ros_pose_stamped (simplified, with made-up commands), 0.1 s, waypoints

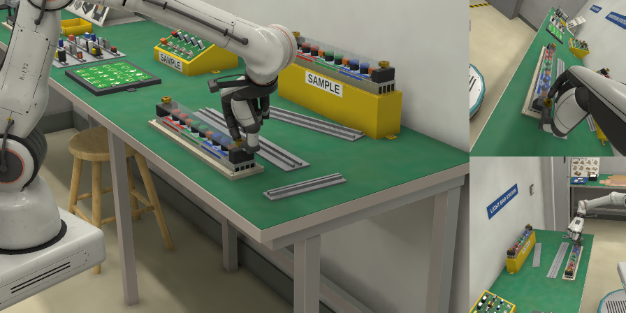R 487 -212 60, 8 2 -100, 41 91 5, 15, tips 24 41 155, 24 92 156, 9 62 103, -14 57 92, -30 56 83. Base. Camera -588 -1281 688, 64 66 -39, 71 -71 -3
pose: {position: {x: 0.4868, y: -0.2116, z: 0.0595}, orientation: {x: 0.213, y: 0.976, z: 0.017, w: 0.039}}
gripper: {position: 0.0146}
thumb: {thumb_x: 0.0236, thumb_y: 0.0408, thumb_z: 0.1546}
index: {index_x: 0.0244, index_y: 0.0919, index_z: 0.1564}
middle: {middle_x: 0.0092, middle_y: 0.0615, middle_z: 0.1034}
ring: {ring_x: -0.0139, ring_y: 0.0572, ring_z: 0.0920}
little: {little_x: -0.0303, little_y: 0.0556, little_z: 0.0834}
base: {forward: 0.0000, left: 0.0000, turn_left: 0.000}

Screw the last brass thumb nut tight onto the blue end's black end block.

pose: {position: {x: 0.4871, y: -0.2108, z: 0.0582}, orientation: {x: 0.072, y: 0.997, z: 0.027, w: 0.026}}
gripper: {position: 0.0154}
thumb: {thumb_x: 0.0240, thumb_y: 0.0408, thumb_z: 0.1539}
index: {index_x: 0.0241, index_y: 0.0917, index_z: 0.1564}
middle: {middle_x: 0.0092, middle_y: 0.0615, middle_z: 0.1054}
ring: {ring_x: -0.0139, ring_y: 0.0572, ring_z: 0.0930}
little: {little_x: -0.0300, little_y: 0.0557, little_z: 0.0835}
base: {forward: 0.0000, left: -0.0001, turn_left: 0.000}
